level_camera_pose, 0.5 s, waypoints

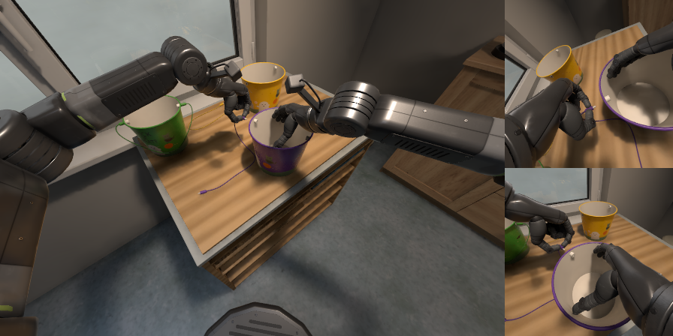R 44 339 383, -57 82 6, 10 0 99, 96, tips 15 -13 121, 21 122 113, 5 120 115, -12 122 110, -28 116 93. L -43 334 451, 16 98 -10, -52 0 -86, 0, tips 17 -36 106, 19 -53 108, 7 -45 62, -11 -44 55, -22 -42 51. Base. Head 9 34. Camera 460, -3 78 62, 100 4 0
R511585346443582506510500599096t500500500i500500500m500500500r500500500l500500500 L489584363516598490448500414000t500500500i500500500m500500500r500500500l500500500 B500500500 E500500

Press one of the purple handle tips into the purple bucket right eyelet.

R511586346443582506510500599096t500483491i500501499m499504498r499503498l499505495 L494583361514599491451500413000t501489493i502512492l501500500
